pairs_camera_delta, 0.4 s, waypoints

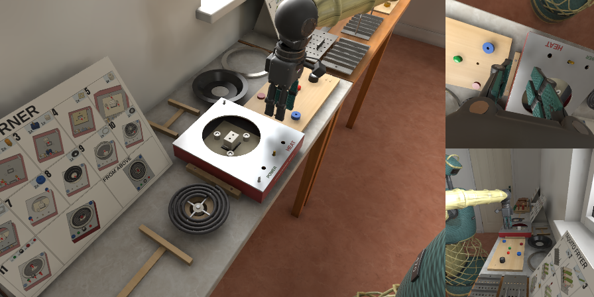R 145 -107 848, -2 68 73, -56 60 -57, 40. Camera 664, 1 -67 -74

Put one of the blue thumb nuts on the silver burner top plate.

position x=+66 y=-23 z=+47 rotation rx=+0.4 ry=+0.3 rz=-0.2 grip=-2
